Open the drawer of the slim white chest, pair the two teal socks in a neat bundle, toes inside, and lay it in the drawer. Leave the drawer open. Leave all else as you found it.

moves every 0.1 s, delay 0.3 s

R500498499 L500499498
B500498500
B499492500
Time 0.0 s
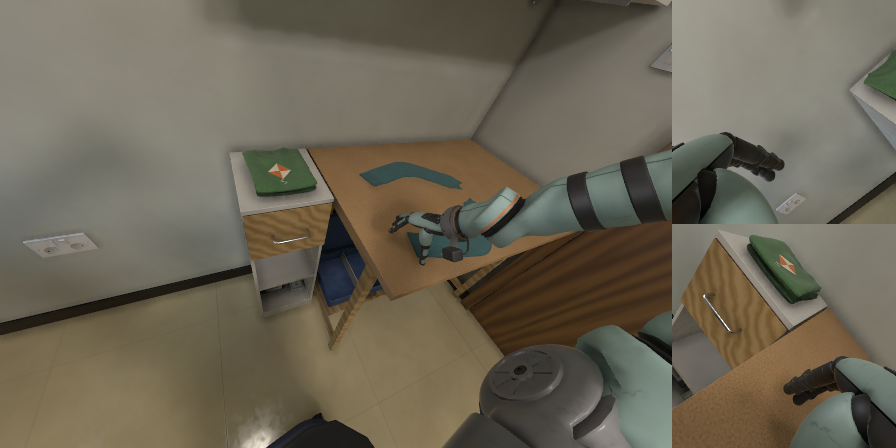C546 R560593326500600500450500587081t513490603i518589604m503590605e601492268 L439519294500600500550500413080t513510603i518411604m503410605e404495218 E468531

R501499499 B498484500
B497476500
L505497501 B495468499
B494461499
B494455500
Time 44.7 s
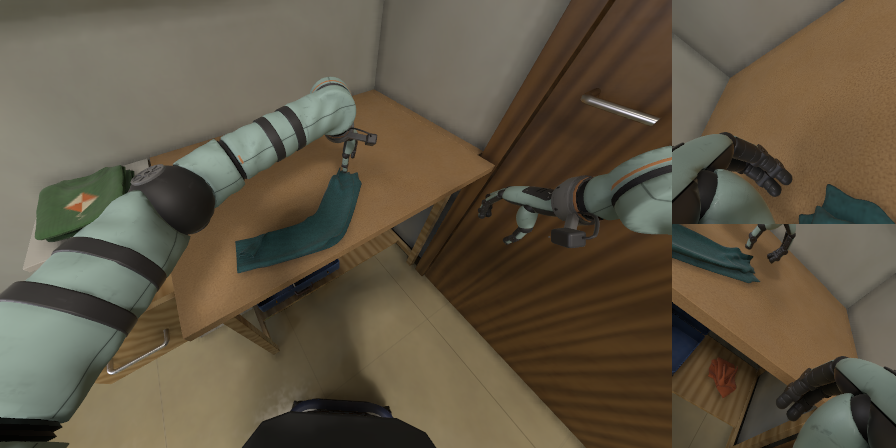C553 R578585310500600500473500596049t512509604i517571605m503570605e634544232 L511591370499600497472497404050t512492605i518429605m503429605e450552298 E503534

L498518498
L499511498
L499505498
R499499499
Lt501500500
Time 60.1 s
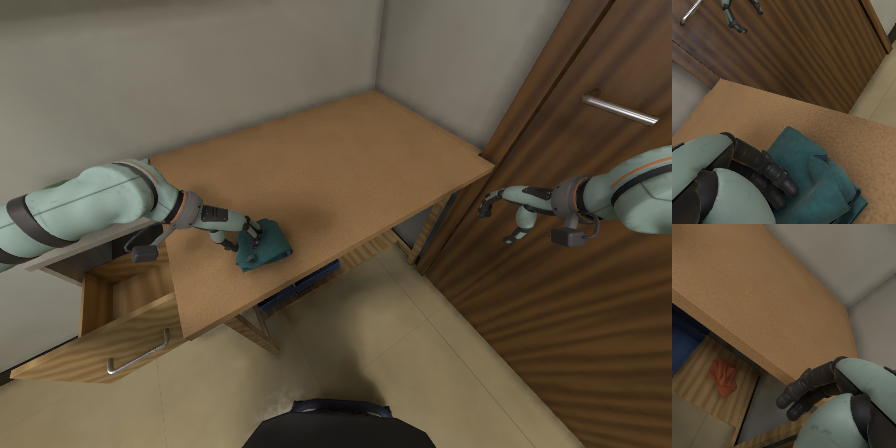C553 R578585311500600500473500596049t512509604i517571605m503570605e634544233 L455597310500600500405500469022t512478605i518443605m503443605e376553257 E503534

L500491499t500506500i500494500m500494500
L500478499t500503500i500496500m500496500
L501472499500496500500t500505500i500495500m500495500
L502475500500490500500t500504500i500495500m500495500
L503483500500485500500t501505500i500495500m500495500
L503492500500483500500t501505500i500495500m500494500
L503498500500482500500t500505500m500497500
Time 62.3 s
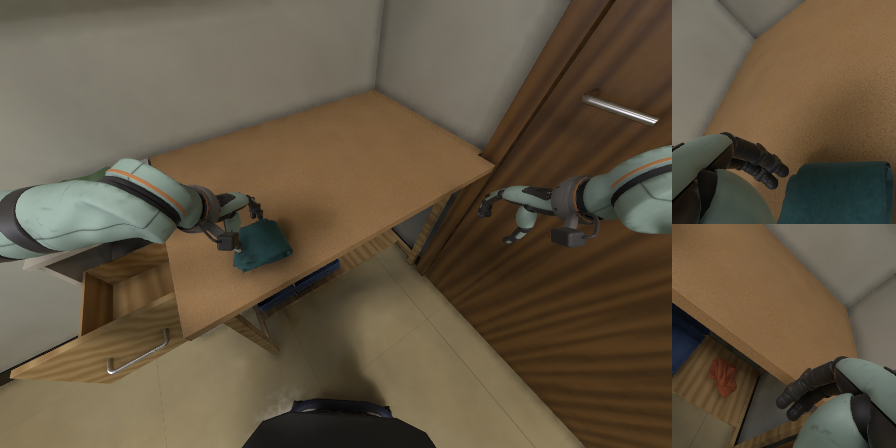C553 R578585311500600500473500596049t512509604i517571605m503570605e634544233 L460586312500600500482500402069t512502605i518420605m503421605e383545268 E503534

L503499500500482500500t500504499i500496499m500494500
L503499500500482501500t500501500i500499500m500498500
L503499500500485501500t500503499i500497499m500495500
L503498500500489500500
L501498499500493500500
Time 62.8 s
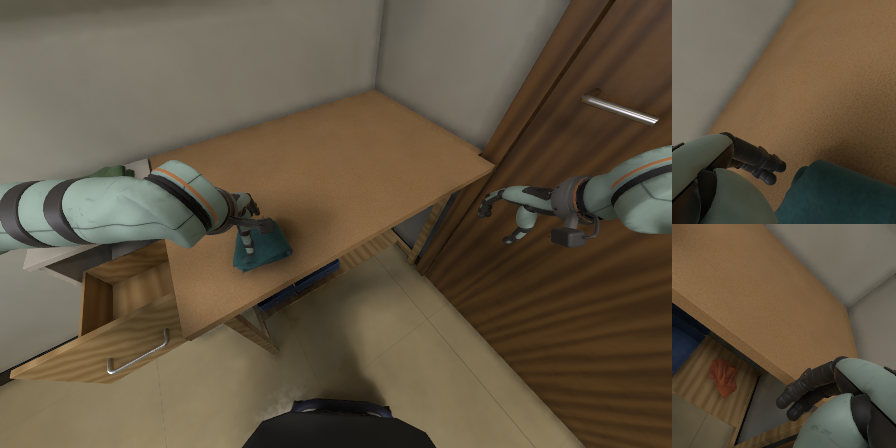C553 R578585310500600500473500596049t512509604i517571605m503570605e634544233 L462587313500600500517500401080t512508604i518414605m503414605e390544277 E503534

hold
hold
hold
Lt500502500i500499500
Lt501507497i500492496m500495498
Lt498514492i500485491m500488493
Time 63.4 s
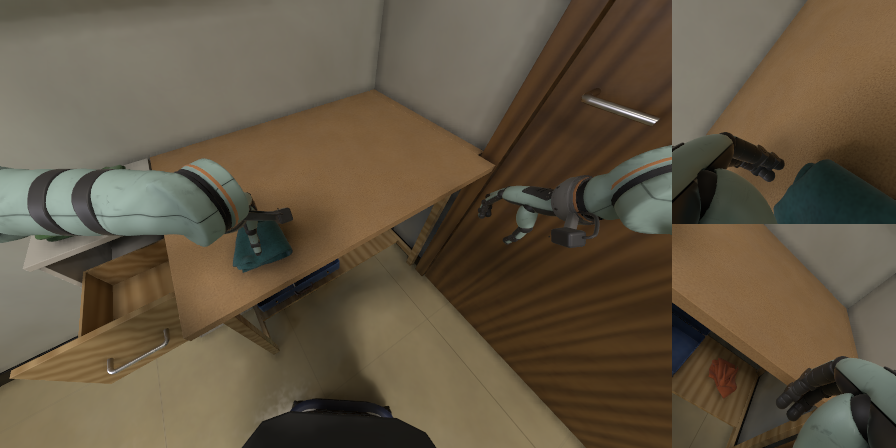C553 R578585310500600500473500596049t512509604i517571605m503570605e634544233 L463587313500600500531500405080t512510603i518411604m503411605e396541281 E503534

Lt500517489i500482489m500484490
Lt498514489i500484488m500484488
Lt499509492m500489491
hold
Lt501502498
L500499499t502500500i500501500m501500501
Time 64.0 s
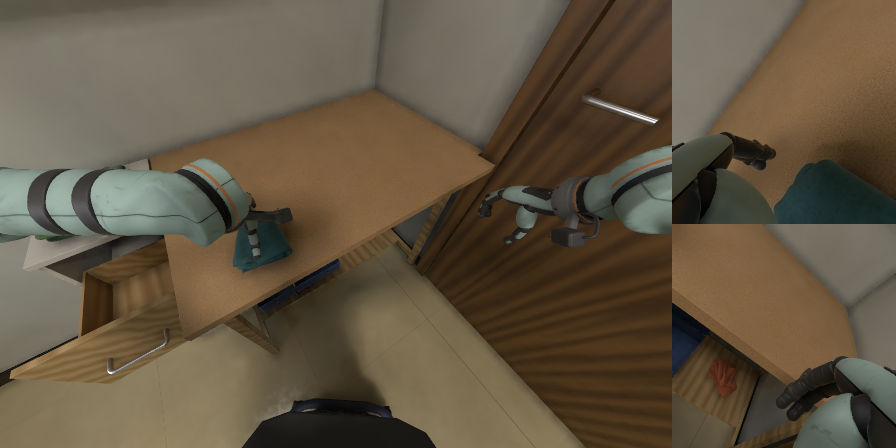C553 R578585310500600500473500596049t512509604i517571605m503570605e634544233 L463587313500600500531500405080t512527593i518395596m503396596e396541281 E503534

L498506500500499500500t502499501i500503502m501501501
L495516502500498500500t501496503i499505503m500502501
L493525504500497500500t500497503i500501501m500502501
L492530505501496500500t500497502i500502501m500502501
L494527504501497500500t500500501i500501502m500502502
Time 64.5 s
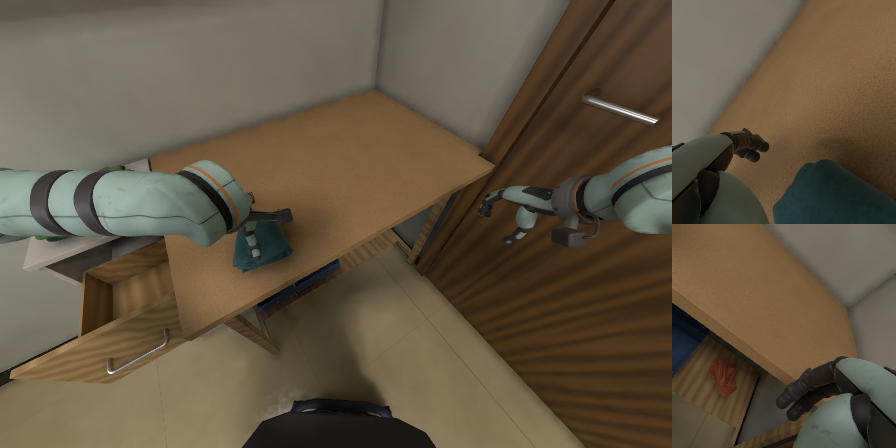C553 R578585310500600500473500596049t512509604i517571605m503570605e634544233 L462588313500600500532500405080t512530590i518392591m504390592e396542281 E503534

L497519501t500499501i500500501m500499500
L499510499t500497502i500503502m500501501
Lt500499501i500502501m500502502
L500499499t500499501i500505503m500502501
Lt500495503i500507504m500503501
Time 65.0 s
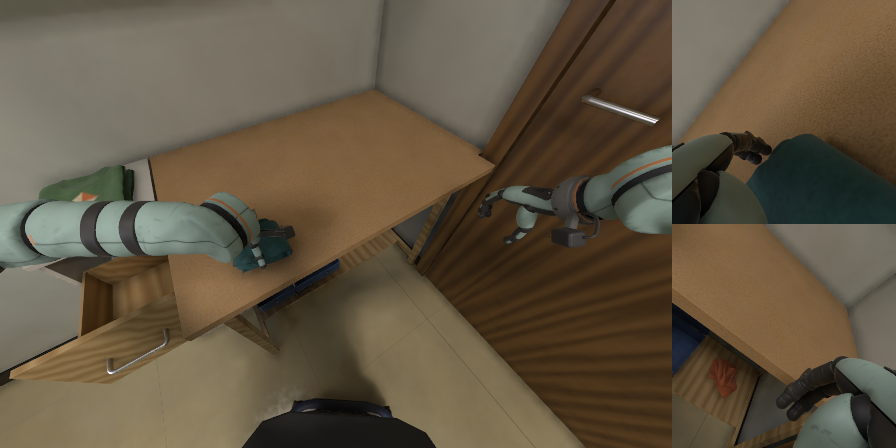C553 R578585310500600500473500596049t512509604i517571605m503570605e634544232 L460602315500600500536500407080t513527593i518394594m504393593e395551280 E503534

Lt500496502i500505503m500505503
Lt500492505i500508505m500510507
Lt500492505i500509506m500510508
Li500509506m500511507
Lt500494504i500511505m500512505
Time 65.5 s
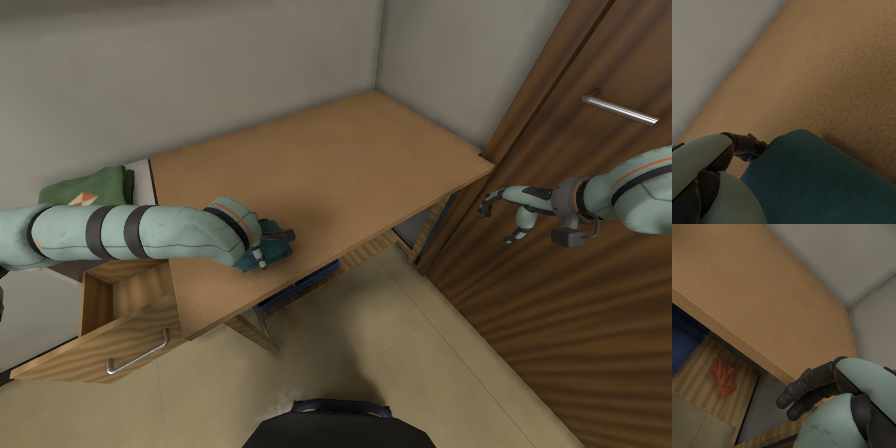C553 R578585310500600500473500596049t512509604i517571605m503570605e634544233 L460603316500600500536500407080t513523596i518401598m504396595e395552281 E503534

Lt500495503i500511503m500512503
Lt500494502i500504501m500511501
Lt500493502i500504500m500506500
Lm500503500
Lt500492501i500503500m500501500
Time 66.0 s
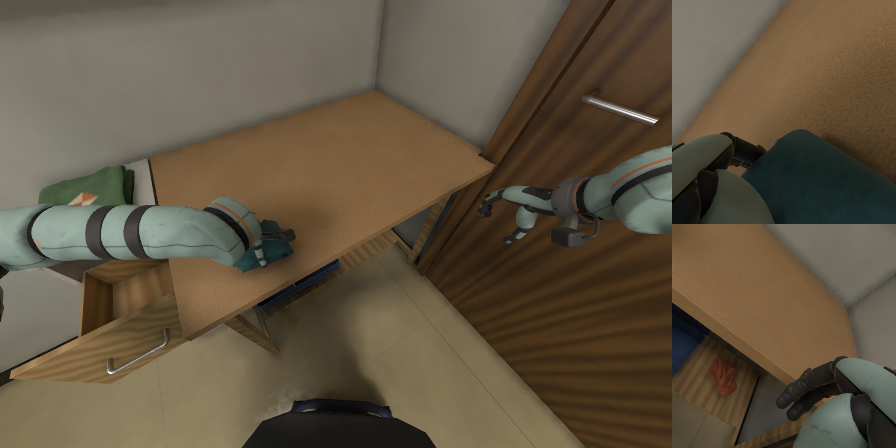C553 R578585310500600500473500596049t512509604i517571605m503570605e634544233 L460603315500600500536500407080t513514602i518415605m504413605e395552281 E503534

Lt500496501i500505500m500506500
Lt500489503i500510501m500509500
Lt500485503i500513500m500511500
Lt500489502i500508500m500506500
Lt500486501i500507499m500505499
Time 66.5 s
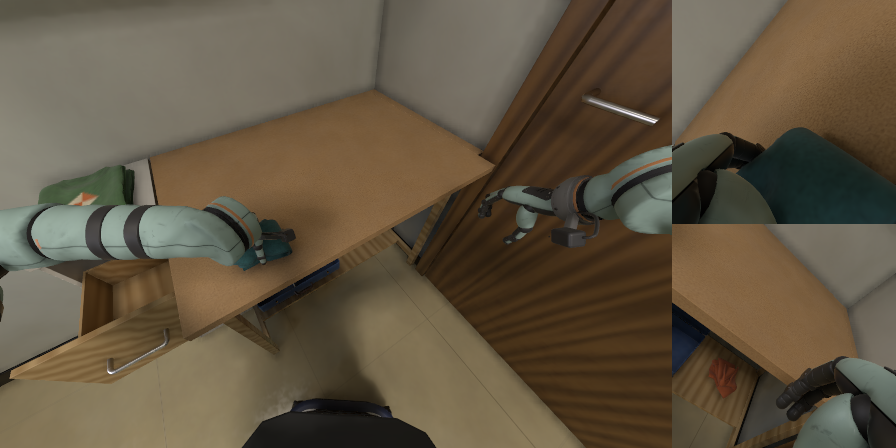C553 R578585310500600500473500596049t512509604i517571605m503570605e634544233 L460603315500600500536500407072t513505604i518420605m504420605e395552281 E503534

Lt501487499i500507499m500505499
Lt501488499
Lt501490499i500506500m500505500
Lt501491498i500507499m500506500
Lt501489498i500509499m500508500
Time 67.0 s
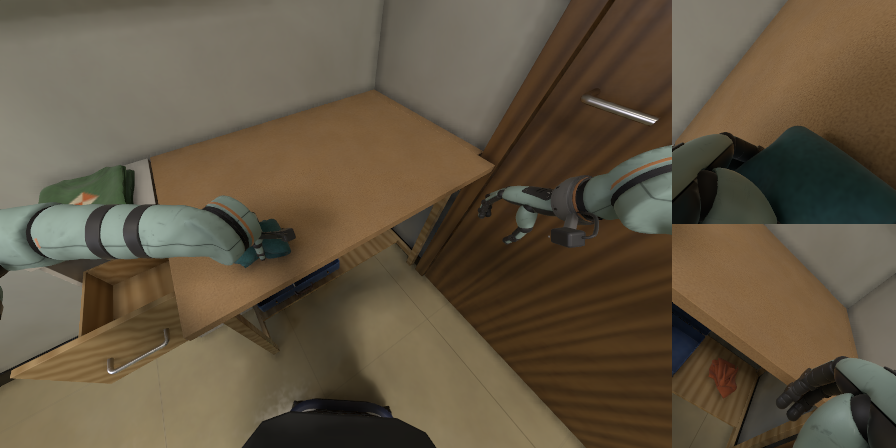C553 R578585311500600500473500596049t512509604i517571605m503570605e634544233 L460603316500600500536500407048t512492606i517433605m504431604e395551281 E503534

Lt501486496i500513498m500512499
Lt500488497i500511498m500511499
Li500509498m500509499
Lt500496499i500505499
L500496499t500500501i500503500m500503500
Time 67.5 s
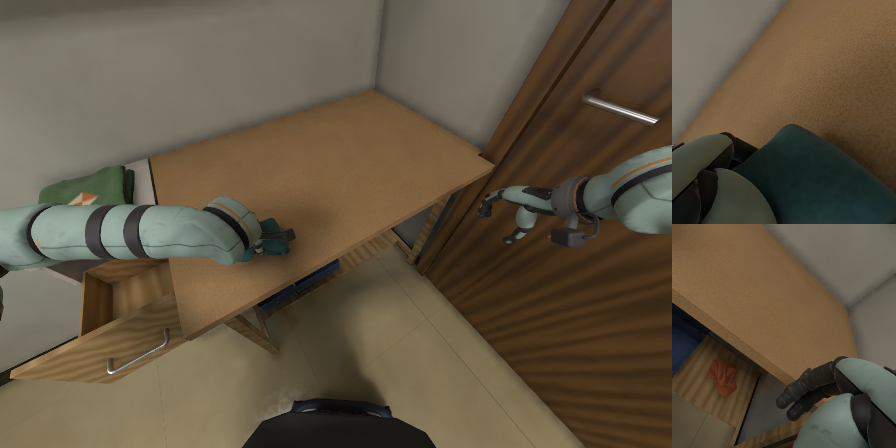C553 R578585310500600500473500596049t512509604i517571605m503570605e634544233 L460603316500600500536500407025t514480604i518443604m504441604e395552281 E503534

L500486499t499502501i500501501m500502501
L500474499t499502501
L500463499e500481500
L499459499i500502500m500502500
L499466499
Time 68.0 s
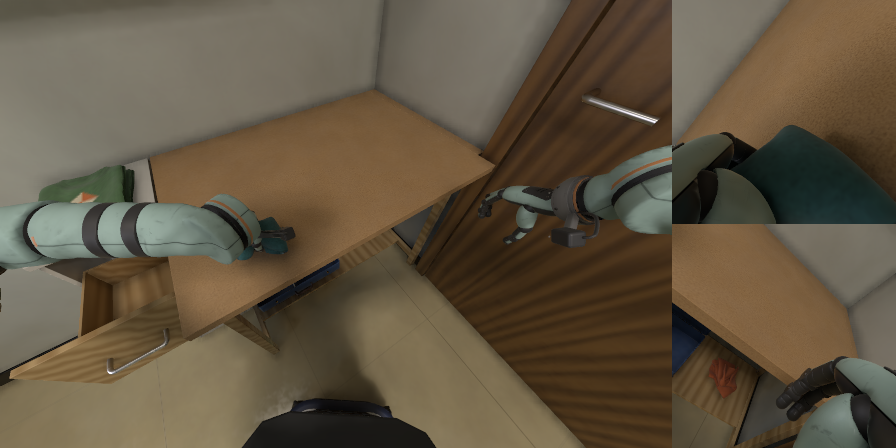C553 R578585310500600500473500596049t512509604i517571605m503570605e634544232 L460601315500600500536500407017t513478604i518448604m504449604e395550281 E503534

L500477499t500499500m500502500
L500489499
hold
L499498499
hold
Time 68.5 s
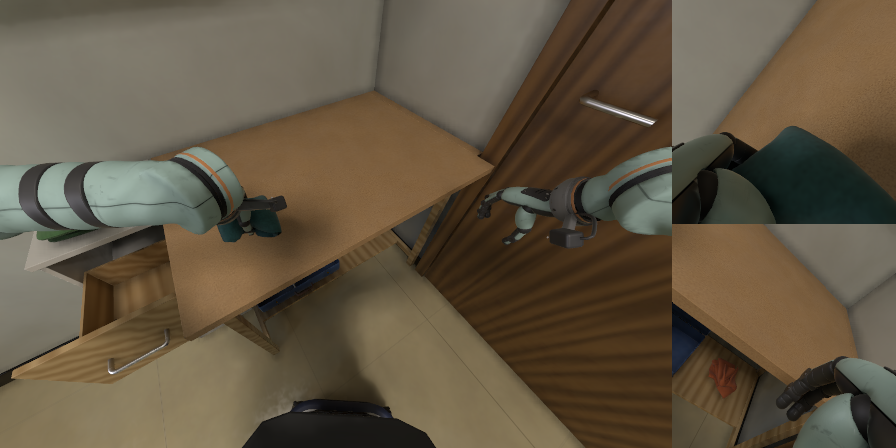C553 R578586311500600500473500596049t512509604i517571605m503570605e634544233 L460584316500600500536500407018t513480604i518448605m504450605e394540280 E503534

Lt500499500
hold
L491499498500499500500
L478500496
L465500493500498499500
L455499491500497500500
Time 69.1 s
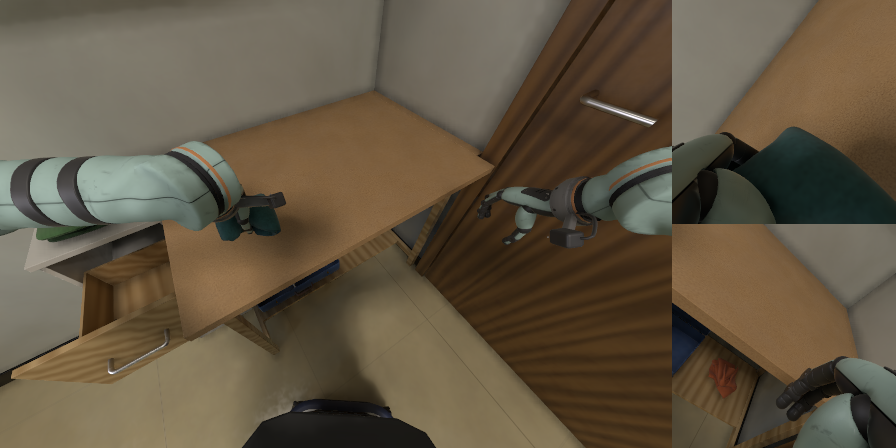C553 R578586311500600500473500596049t512509604i517571605m503570605e634544233 L460583316500600500536500407019t513481605i518448605m504450605e394539280 E503534

L450499490500497500500
L449500490500497500500
L449500491500497500500
L449500491500497500500
L449500491500497501500
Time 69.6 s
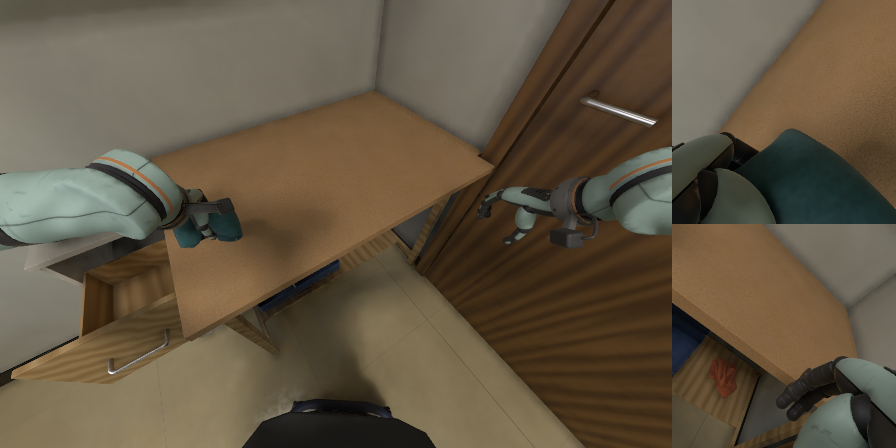C553 R578586311500600500473500596049t512509604i517571605m503570605e634544233 L440584313500600500540500408019t513481605i518448605m504450605e380536262 E503534

L450500490500497501500
L450499491500497500500
L449499491500497500500
L449500491500497500500
L450500490500497500500e507488477
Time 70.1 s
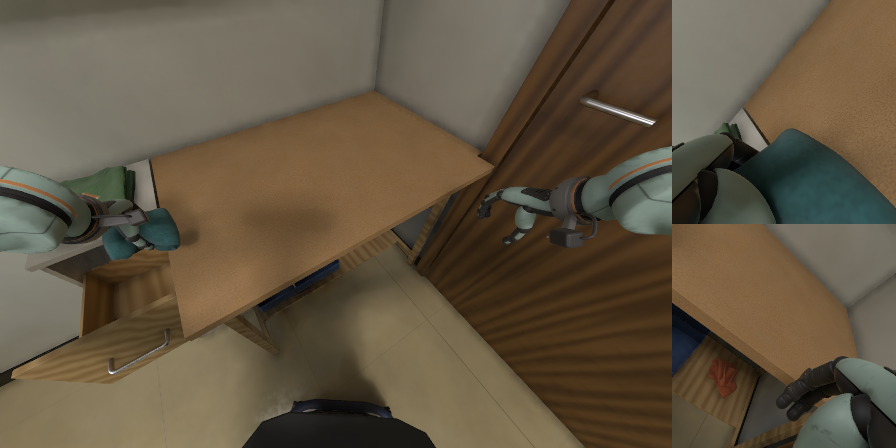C553 R578586311500600500473500596049t512509604i517571605m503570605e634544233 L411585308500600500545500411019t513481605i518448605m504450605e373521234 E503534

L451505492500497500500e504495485
L453513494e501500495
L462526498500498500500
L475538503
L486545506m500501500
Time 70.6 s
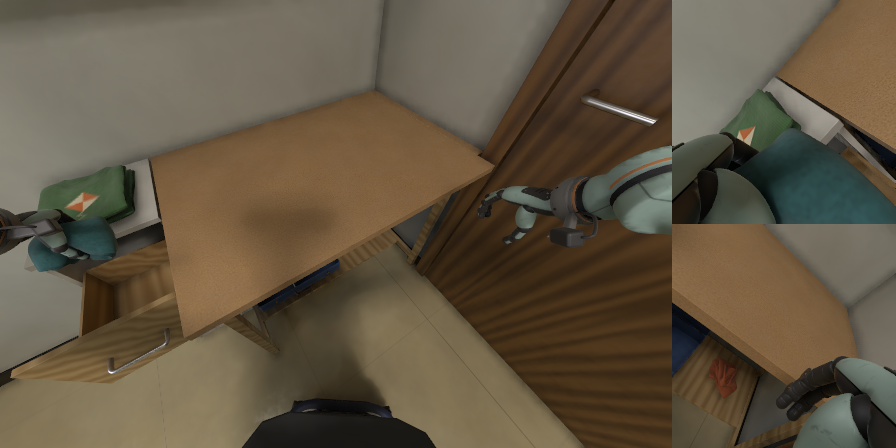C553 R578585311500600500473500596049t512509604i517571605m503570605e634544233 L383586304500600500550500413019t513481605i518448605m504450605e377511218 E503534

L493548507
L495549508
L496549509
L497549508
L498550508
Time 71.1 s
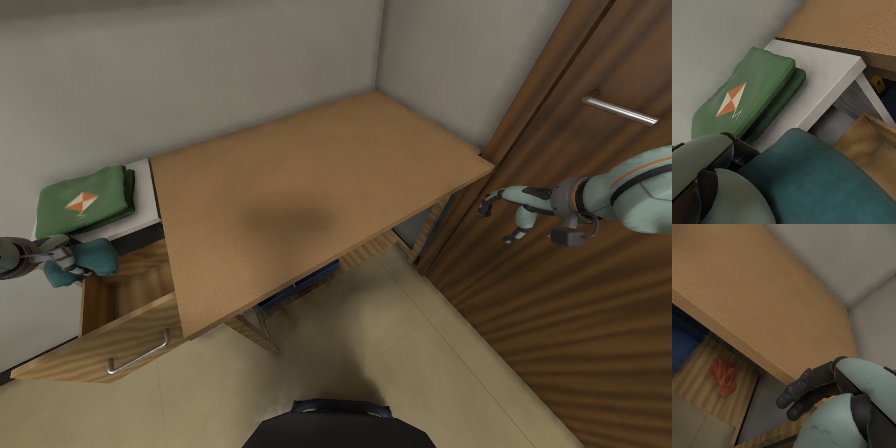C553 R578585311500600500473500596049t512509604i517571605m503570605e634544233 L370608306500600499551499414019t513481605i518448605m504450605e373519227 E503534

L498549507m500501500
L498548506
L499541505
L501533503e503529514
L502525501e504522513
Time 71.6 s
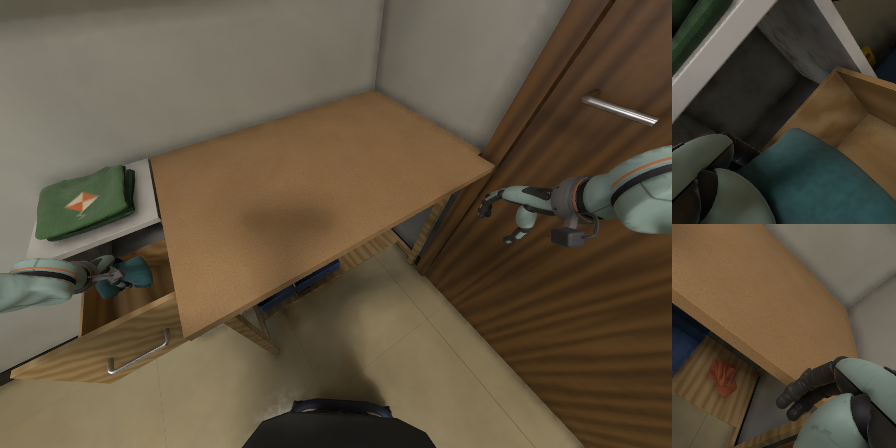C553 R578585311500600500473500596049t512509604i517571605m503570605e634544233 L367636311500600499551499414019t513481605i518448605m504450606e371537241 E503534

L502519500
L502511500
L501504499
hold
Lm500501499
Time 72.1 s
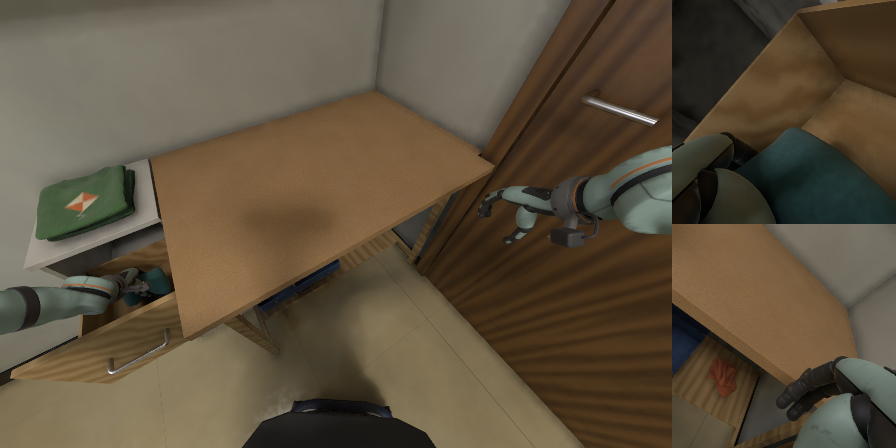C553 R578585311500600500473500596049t512509604i517571605m503570605e634544233 L366654312500600499551499414019t513481605i518448605m504451606e372551248 E503534

Lt500498500
hold
hold
L501498500
hold
Li500502500
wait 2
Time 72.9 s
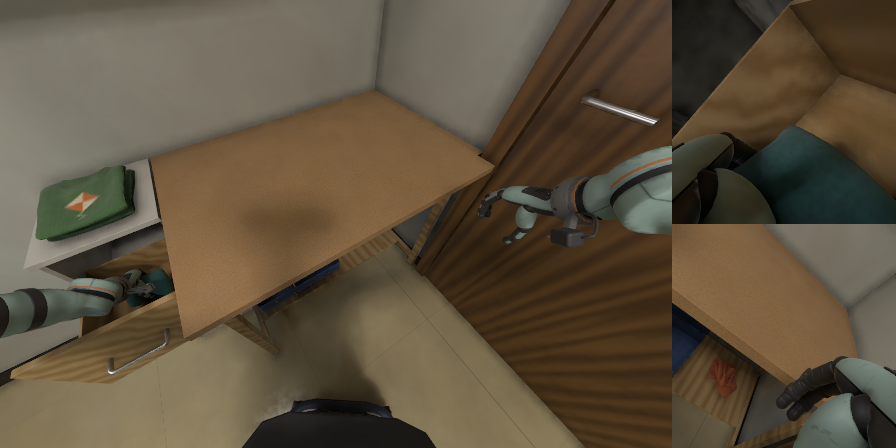C553 R578585311500600500473500596049t512509604i517571605m503570605e634544233 L367655312500600500551500414018t512481605i518448605m504451605e372552248 E503534

Li500501500
Lt500502500i500494501m499494501
Lt500508500i500485501m500483501
Lt500511500i500481500m500480500
Lt501511500i500484499m500484500
Li500489498m500489499
Lt500503499i500497499m500496499
hold
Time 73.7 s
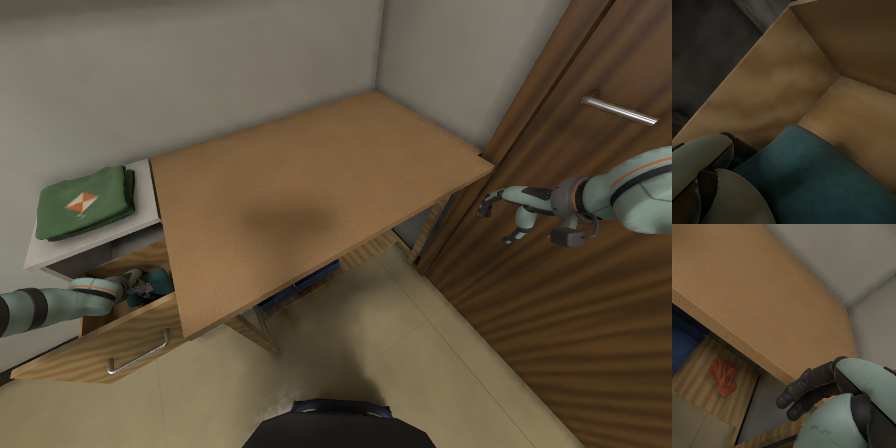C553 R578585311500600500473500596049t512509604i517571605m503570605e634544233 L367655313500600500551500414037t512487605i518436606m504438606e372552248 E503534

Lt500502500i500499501m500498500
Lt500508500i500493500m500492500
Lt500510500i500491500m500490500
hold
Lt500504500
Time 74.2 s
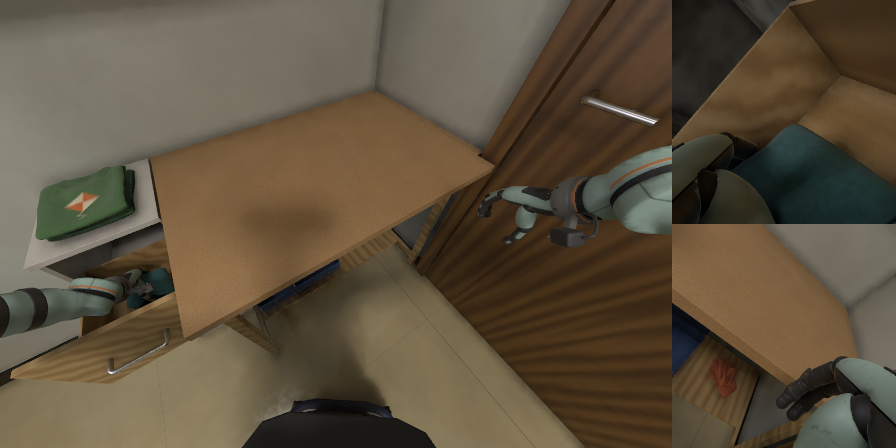C553 R578585311500600500473500596049t512509604i517571605m503570605e634544233 L367655313500600500551500414054t513494604i518427605m503428605e372552248 E503534

hold
L501497499t500502500i500497500m500497500
L501492499t500507499i500492499m500492500
L500484499t500513496i500487496m500487497
L500473499t500516493i500485492m500483493
L501464498t501505498i500498499m500500501
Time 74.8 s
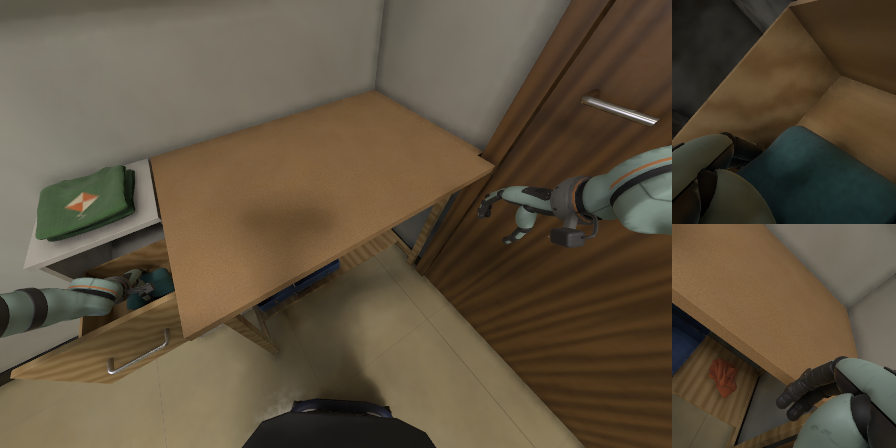C553 R578585311500600500473500596049t512509604i517571605m503570605e634544233 L367655312500600500551500414073t513504604i518418605m503418605e372552248 E503534

L503460495i499500500m500500501
L506458490t500502499i500498499m500498499
L511457481
L515455476t499500499i500500499m500499499
L514453477i500502501
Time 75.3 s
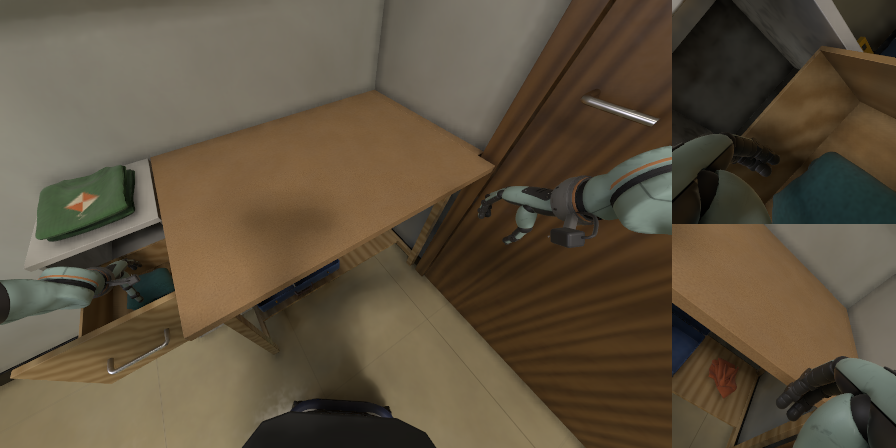C553 R578585311500600500473500596049t512509604i517571605m503570605e634544233 L367640312500600500551500414080t513516600i518406601m503407604e371540243 E503534

L511451481t500496502i500504502m500504502
L506448490t500497502m500503502
L502446496t500499501i500499500m501500500
L501446499t500502499m500499500e511478476
L500450499t500497501i500503502m500504502e510483479
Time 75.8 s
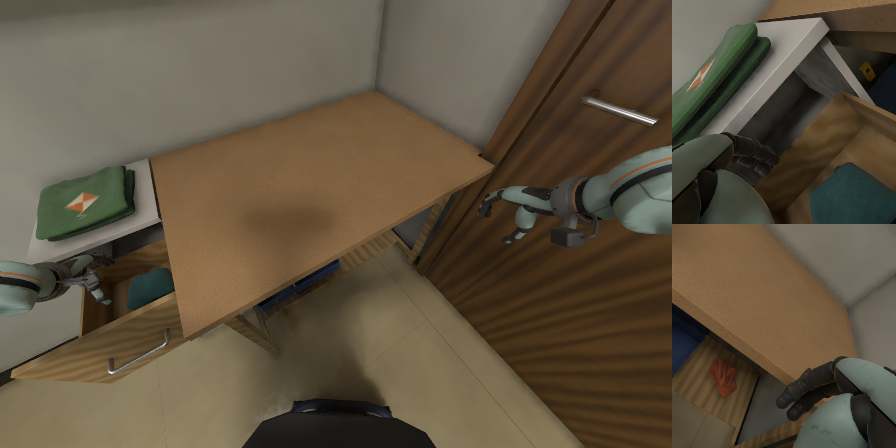C553 R578585311500600500473500596049t512509604i517571605m503570605e634544233 L374615301500600500551501414080t512516600i518406601m503405602e373520228 E503534

L500460499t500496502i500505503
L500472499i500503502m500501500
L500486500t500494502i500504501m500501500
Lt500498501i500502501m500501501
Lt500496501i500505502m500502501
